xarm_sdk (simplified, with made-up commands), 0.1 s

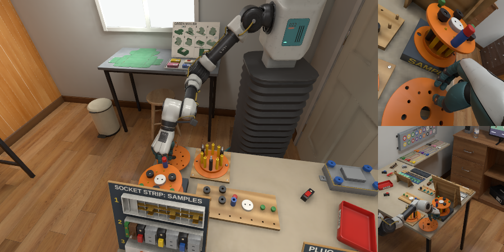R 463 -538 48, 0 0 -100, 94 -35 0, 14, tips 15 32 124, 24 61 126, 7 62 126, -10 40 66, -22 39 60. Base. Camera 978 -398 685, -76 -6 -65, -5 100 -4
arm.set_servo_cartesian([463.2, -537.6, 47.6, 179.9, -0.2, 69.6])
arm.set_gripper_position(123)
arm.move_thumb(14.8, 32.3, 124.4)
arm.move_index(23.7, 60.8, 125.6)
arm.move_middle(6.6, 61.7, 125.8)
arm.move_ring(-10.0, 39.8, 66.5)
arm.move_little(-21.7, 38.8, 59.7)
base.move(0.0, 0.0, 0.0)

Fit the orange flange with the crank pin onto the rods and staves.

arm.set_servo_cartesian([463.2, -537.3, 45.9, 180.1, 0.2, 69.6])
arm.set_gripper_position(218)
arm.move_thumb(14.8, 24.3, 124.4)
arm.move_index(23.7, 68.8, 125.6)
arm.move_middle(6.6, 68.7, 125.8)
arm.move_ring(-10.1, 39.8, 66.5)
arm.move_little(-21.5, 38.8, 59.7)
base.move(0.0, 0.1, 0.0)
